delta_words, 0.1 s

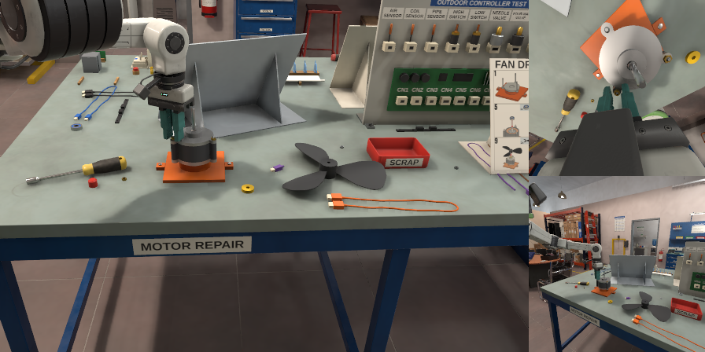R -198 490 1015, 0 100 0, 93 0 -37, 19. Base. Camera 1479, 2 51 86, 100 -4 0

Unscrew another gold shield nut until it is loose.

R left 1 up 1 cw 27 B500500500
